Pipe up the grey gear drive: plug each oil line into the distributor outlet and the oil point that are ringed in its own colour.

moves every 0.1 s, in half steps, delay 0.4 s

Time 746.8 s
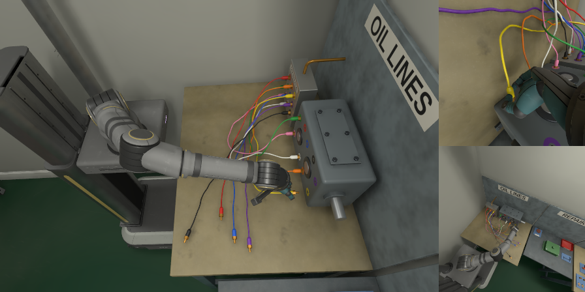C558 R542691324559572464498546589003t515528590i515549592m506538552e442625328

hold
hold
R500498500
R502496500
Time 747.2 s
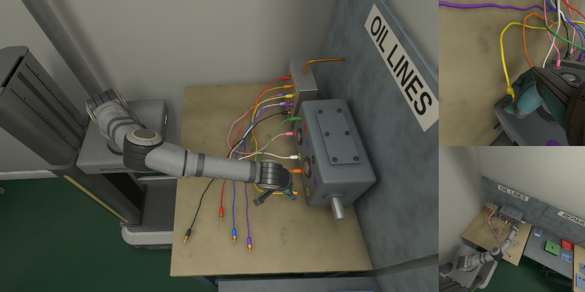C558 R543692324559572464497547588003t515528590i515549592m506538552e443626329

hold
hold
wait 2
R512500500500500502500
R522502501
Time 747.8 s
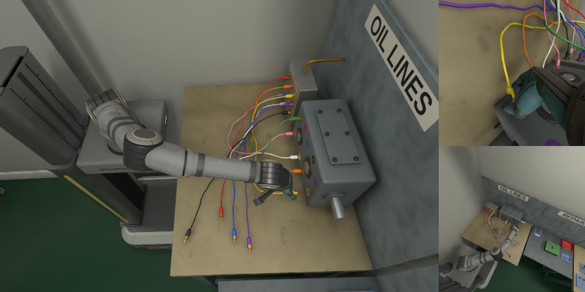C558 R543691324559572464497547588003t515527590i515548592m506538552e443626329

R527502503
R525502503498498502500
R518500502
R516498502
R514498500500500500500
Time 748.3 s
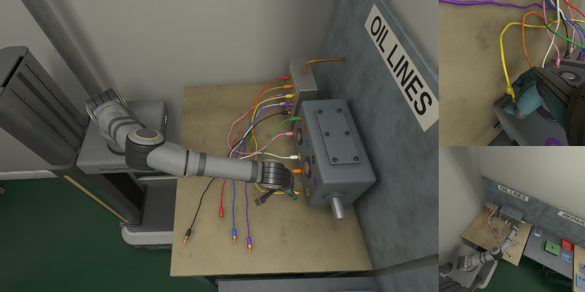C558 R545691324559573464497547588003t515527590i516548592m506538552e445627330

R512500500
hold
hold
hold
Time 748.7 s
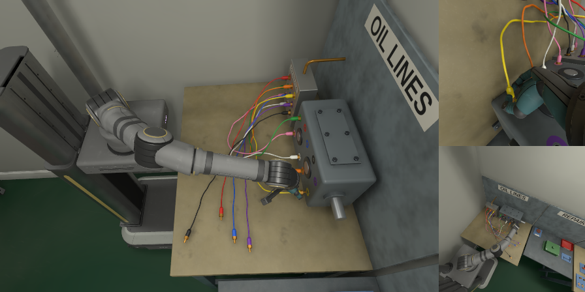C558 R548692324558573464496547588003t515527590i516548592m506538552e449629333

R502498500t501505498i501494496
Rt501507498i501493496
Rt501508497
Rt501509496i502491495
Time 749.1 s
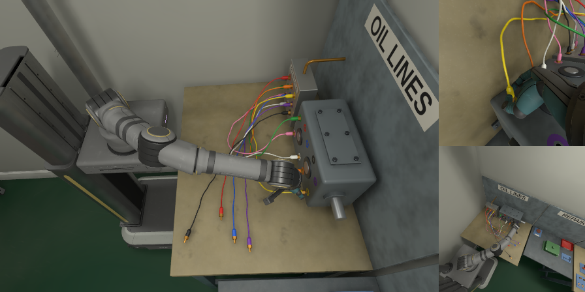C558 R549692324558573464496547588003t515528590i516548592m506538552e450630334

R504498499t501510495i502490494
R506500499
R508500499t500509496
Rt500510496
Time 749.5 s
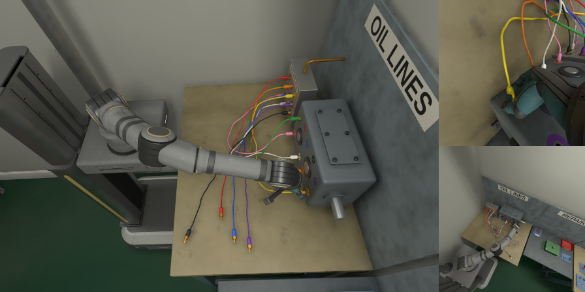C558 R549692325558573464496547588003t515528590i515548592m506538552e450630334

hold
hold
hold
hold
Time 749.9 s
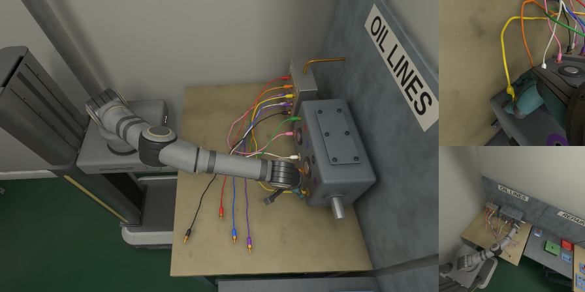C558 R550692325558573464496547588003t515528590i515549591m506538552e451631334

R506500499t501512494i503488492m500499501
R510498499t502517491i504484489
R514498498t502518490i504483488
R516498498i504482488
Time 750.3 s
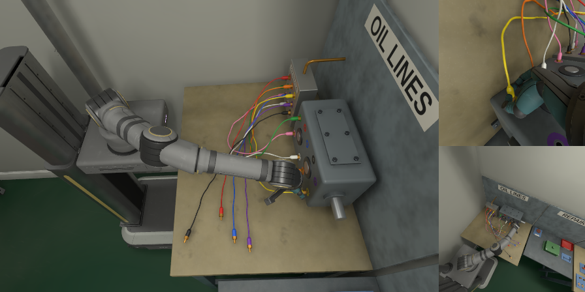C558 R550692324558573464496547588003t515528590i515549592m506538552e451631334

R520496497
R520496497
R522496497
R524496497
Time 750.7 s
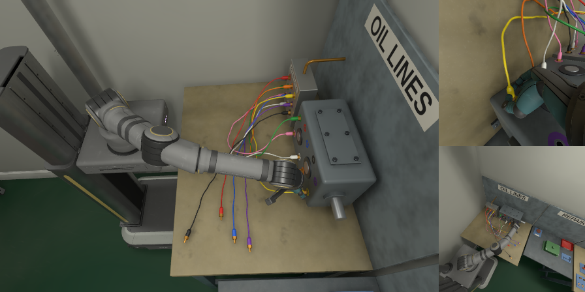C558 R551692324558573464496547588002t515529590i515549592m506537553e452632336

R518496498
hold
hold
hold
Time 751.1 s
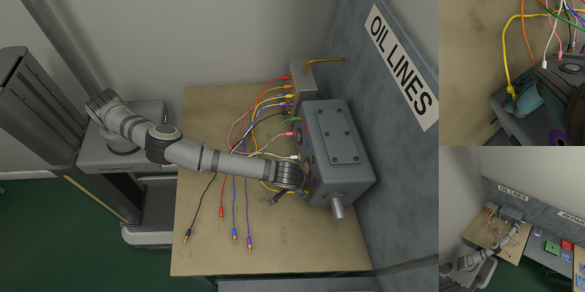C558 R552692324558573464496547588002t516529590i516549592m506537553e454634337

hold
R512496498t500509496i501490495
R506498499t499500500i500499500
R498498500t499498501i500500499
R492498503t499497501i501501500
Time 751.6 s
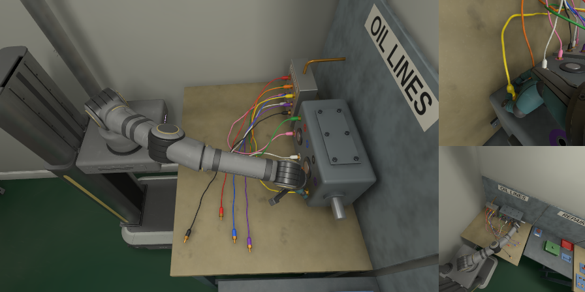C558 R553692324558573464495547588001t516529589i516549591m506537553e455635339

R483488506t500497500i500501500
R471476510502504500500t500497500i500502500
R453466510503514496500t499495500i499506499m500499503
R437462508507528491500t499497501i499505500m500500505
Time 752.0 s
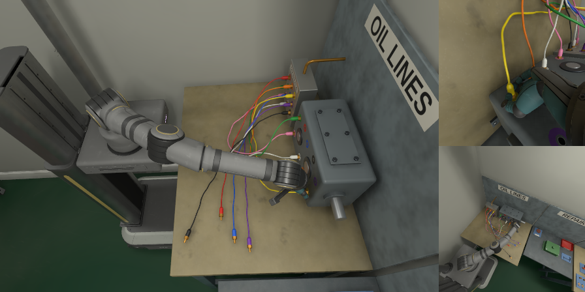C558 R553692324558573464496547588004t516528590i516551592m506537553e454633337

R423468498509544489500t498498501i499503500m500500505
R416474487512554486500m500500505
R414482475514560484500t499499500m500500504
R415486465516564482500m500500503
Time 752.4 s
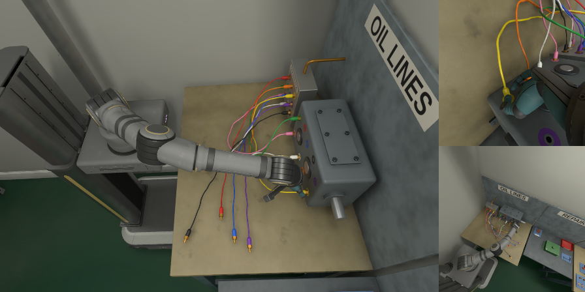C558 R548687325558572461502546589010t516524590i515556592m506537556e446625332

R416490459516564482500
R417492454516564482500m500500501
R419494450514564482500
R421496448514564482500
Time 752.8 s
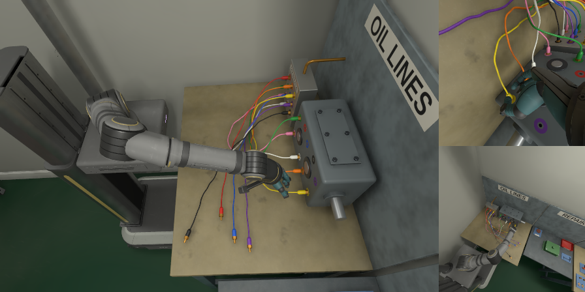C558 R536684323551570451528540587011t515523590i515556592m506537561e436613329

R422496446514566482500
R424496445514566480500
R426498445514566480500
R426500443514566480500
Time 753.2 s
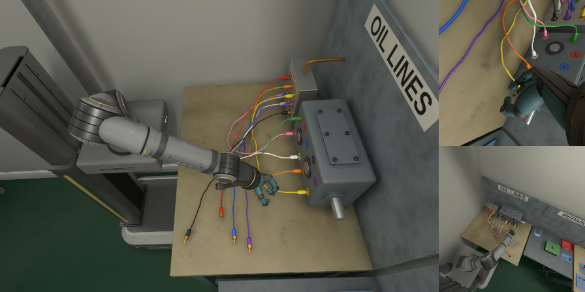C558 R522683314538570440563528572011t514523590i515556592m506537562e424598334

R426508443514566482500
R428516445514564482500
R435530450512562482500
R444540457510558485500
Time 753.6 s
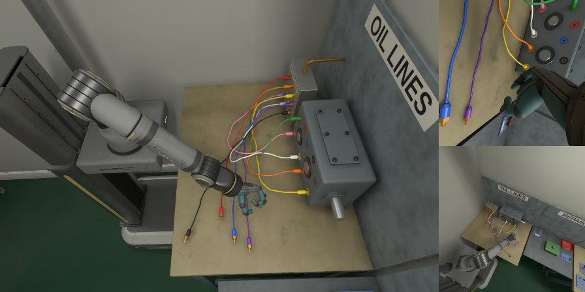C558 R509683306523572434587515547011t514523590i515556592m506537562e424590344

R460546471507544489500
R475544481505530493500
R489530491
hold
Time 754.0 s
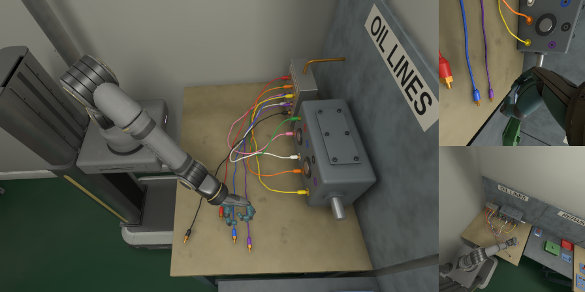C558 R500686299510575434598505521011t514523590i515556592m506537562e425588348

hold
hold
hold
R500510500t500501500i500498499
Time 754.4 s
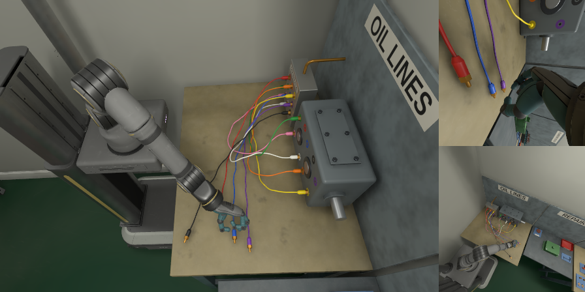C558 R495692296502577436600500504011t514523590i515556592m506537562e430591347

R502520500t500505499i500495498m500500499
R502532500500502500500t500502500i500498499m499500500
R504538499t500506498i501495498m500500499
R502536500t500499501i500502501m500500501
R502532500t500498501
R500528500
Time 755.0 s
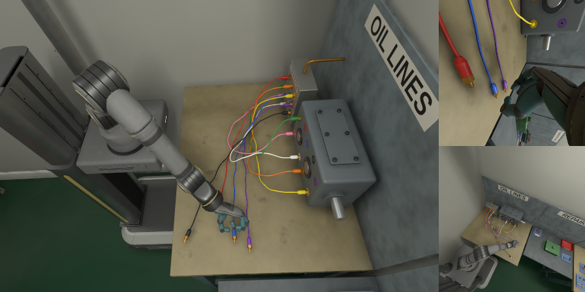C558 R495693296502577436600500504009t515524590i515554591m506537562e430591347

R500526500
R500522500
R502518500
R502512500
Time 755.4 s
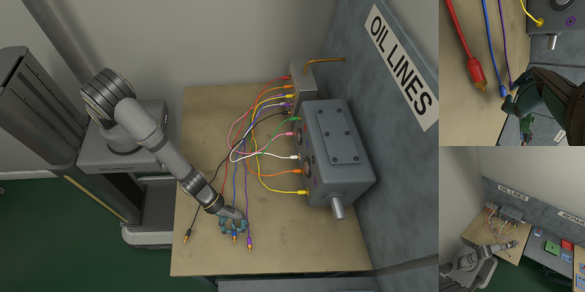C558 R496699296502577436600500503007t515526590i515554591m505537562e433594344

hold
hold
R500506500500500500500
hold
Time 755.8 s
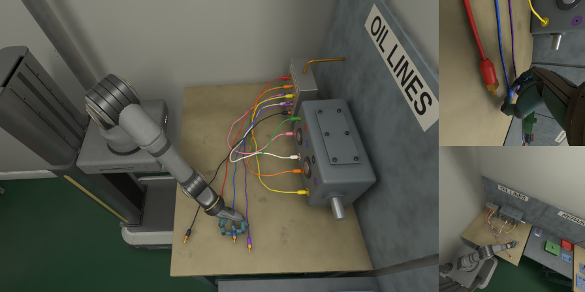C558 R496703295502576436600500503009t514524590i515555591m505537562e435597342

hold
Ri499500501
Rt501502501i500498501
Rt501505501i500496501
Ri501495500
hold
Rt501502500i501495500
Ri501495500
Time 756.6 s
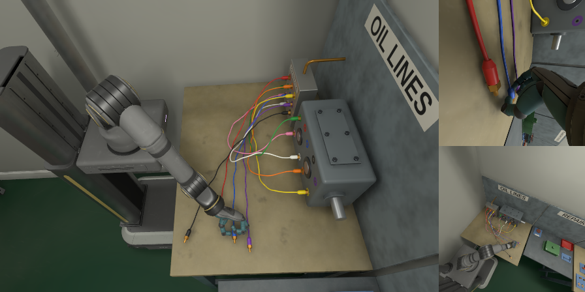C558 R496703296502576435600500503009t514525590i515555591m505537562e435597342

Rt501499499i500498499
Rt501503497i501495497m500500498
Rt502507495i502492495m500500497
Rt502508496i502491496
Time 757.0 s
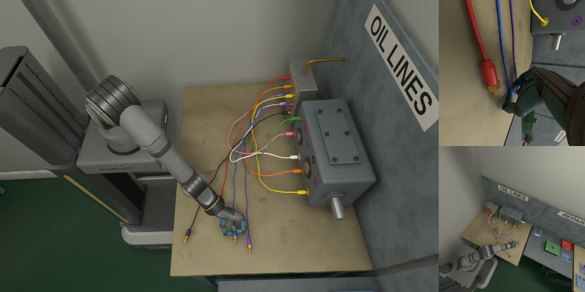C558 R496703296502576435600500503004t514528591i515552592m505537562e435597342

R498502502t501508496i501491496m500500497
R500488502
R503468506500496502500m500500497
R508440511497482504500t502509496i502490496
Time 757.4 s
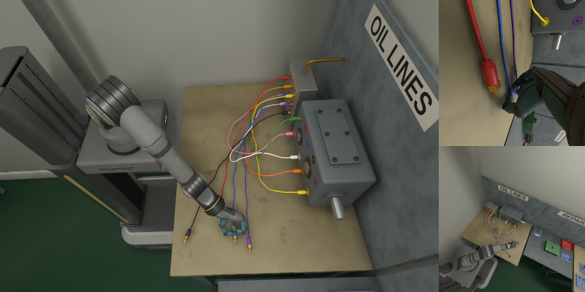C558 R496703295502576435600500503002t514529589i515550590m505537561e435597342

R513418522495466507500t501506498i501493498m500500497
R523402537493450511500t501503499i501496499
R531394550492440513500m500500498
R539394564492436515500t501505498i501496498m500500498
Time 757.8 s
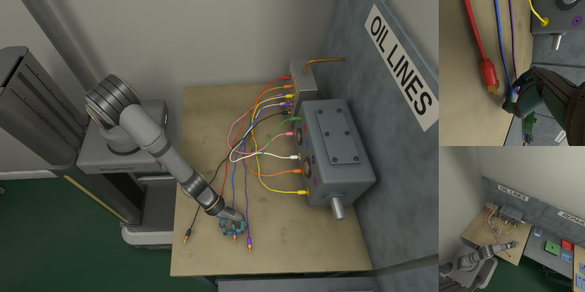C558 R496702296502576435600500503002t514528589i515550591m506537558e434596343

R544398573490432515500t501506497i501494497m500501498
R549402578490432515500t501507497
R553402582488432516500t501508496i501492496e409534423
R560404585487432512500t501509495e433548420
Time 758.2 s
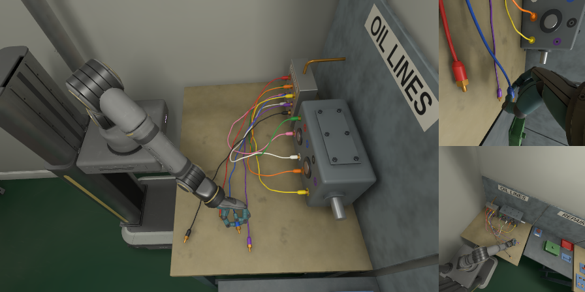C558 R500686302515575435596506529003t515528590i516549591m506537554e423587347

R563412593489432511500t501510495i502491495e466556426
R566430602491430511500t501511495i502490495
R569448608492430513500
R573470611492430513500
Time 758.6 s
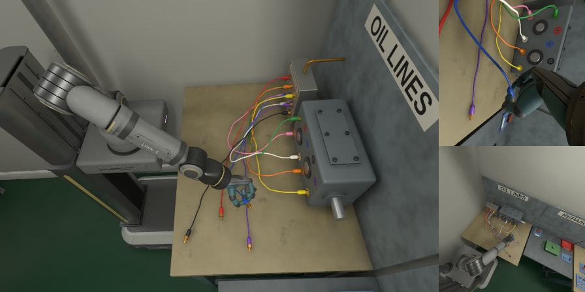C558 R508672315530574440578517560003t515528590i515549591m506538553e409590339

R576488615492430515500
R581506608492432513500
R585516598492434513500
R583524578491442511500
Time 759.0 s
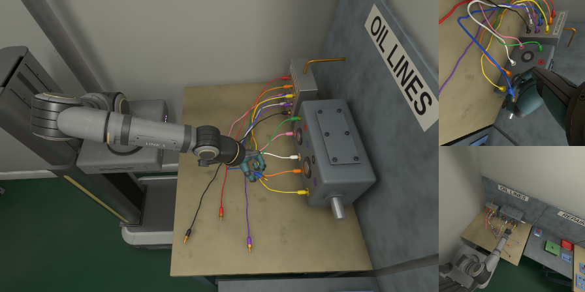C558 R518661330546573450551525583003t514528590i516549592m506538553e412599329

R578528556493450511500
R565530536495466507500
R551526522497480504500
R532518510
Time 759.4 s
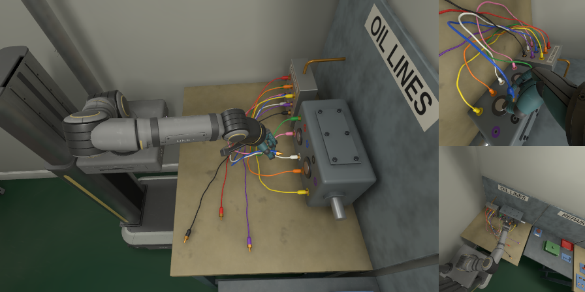C558 R529661345555575463521531593003t514528590i516549592m506538553e424606327

R517508504t501509496i501491495
Rt501506498i501494497
Rt501504498i501495497
hold
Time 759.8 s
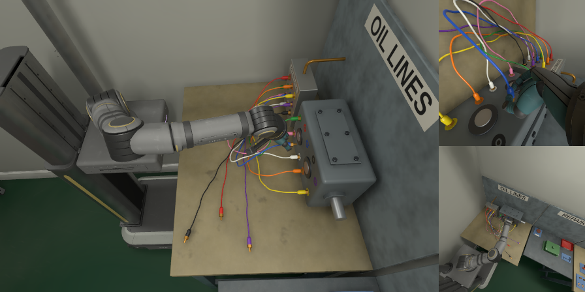C558 R540666353559576473498534594003t514528590i516549592m506538553e438615330

hold
R506500499t500505498
R514500498
R518500500500500502500
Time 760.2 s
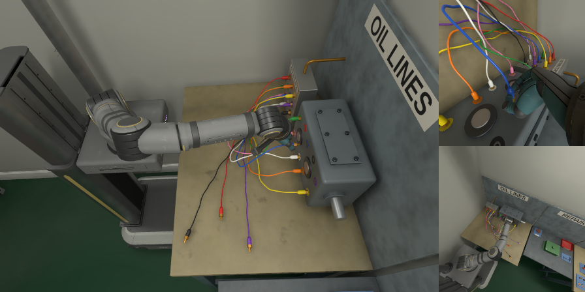C558 R542667353559577474497535594003t514528590i515549592m506538553e441616331

R520500499
R520498499
R520498499
R518498500
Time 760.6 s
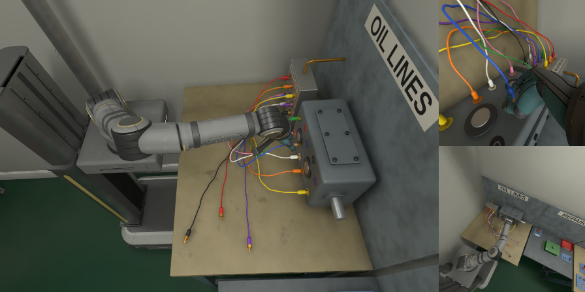C558 R543667353559576474497535594003t514528590i515549591m506538553e441617331

R516498500
R514498500
R512500500
hold
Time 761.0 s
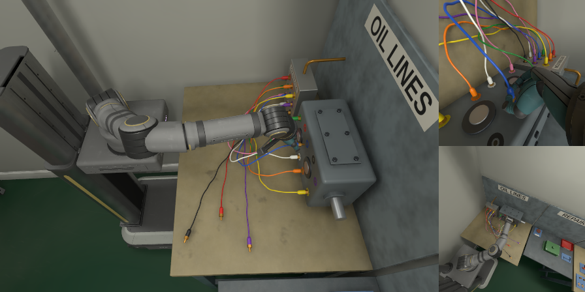C558 R546667353558577474496535594003t514528590i515549591m506538553e445618333

hold
Rt500506498i501494497
Rt501507498i502493497
Rt501508497i502492496
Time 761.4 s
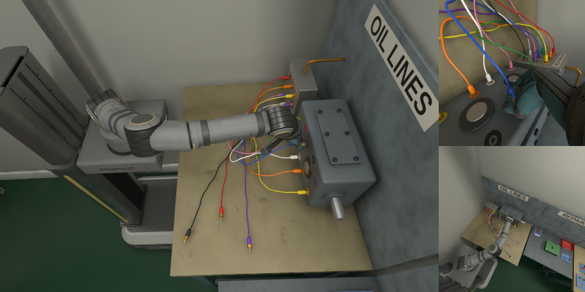C558 R548667353558577474496535594003t514528590i515549591m506538553e447619335

Rt501509496i502491495
Rt501510495i501490494
R504500499t501513493i501487492
R508500499t502518490i502484489
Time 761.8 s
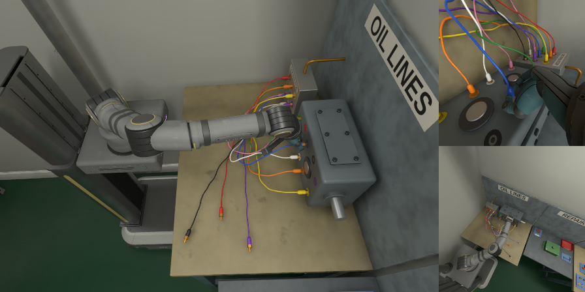C558 R549667353558577474496535594003t515528590i516549591m506538553e447619335

R512498498i502483488
R516498498t502519489i503483488
R518498496
R520498495
